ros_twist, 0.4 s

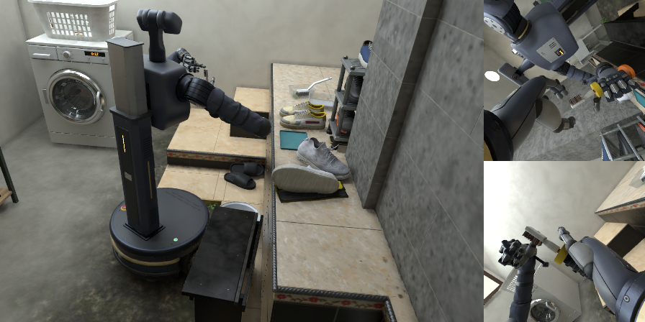R 429 83 854, 2 99 12, 99 -3 12, 0, tips 67 96 77, 21 47 90, 5 42 85, -11 41 79, -29 46 72. L 442 105 955, 16 -99 -2, 99 16 -2, 50, tips 15 -14 124, 23 -79 125, 6 -79 125, -10 -40 66, -22 -39 60. Base. Camera -998 -1178 1564, 71 48 -53, 59 -81 6

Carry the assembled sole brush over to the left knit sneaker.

right_twist: {linear: {x: 0.000, y: 0.000, z: 0.000}, angular: {x: 0.00, y: 0.00, z: 0.00}}
right_gripper: {position: 0.000}
right_thumb: {thumb_x: 0.000, thumb_y: 0.000, thumb_z: 0.000}
right_index: {index_x: 0.000, index_y: 0.000, index_z: 0.000}
right_middle: {middle_x: 0.000, middle_y: 0.000, middle_z: 0.000}
right_ring: {ring_x: 0.000, ring_y: 0.000, ring_z: 0.000}
right_little: {little_x: 0.000, little_y: 0.000, little_z: 0.000}
left_twist: {linear: {x: 0.000, y: 0.000, z: 0.000}, angular: {x: 0.00, y: 0.00, z: 0.00}}
left_gripper: {position: 0.050}
left_thumb: {thumb_x: 0.000, thumb_y: 0.000, thumb_z: 0.000}
left_index: {index_x: 0.000, index_y: 0.000, index_z: 0.000}
left_middle: {middle_x: 0.000, middle_y: 0.000, middle_z: 0.000}
left_ring: {ring_x: 0.000, ring_y: 0.000, ring_z: 0.000}
left_little: {little_x: 0.000, little_y: 0.000, little_z: 0.000}
cmd_vel: {linear: {x: 0.000, y: 0.000}, angular: {z: 0.079}}
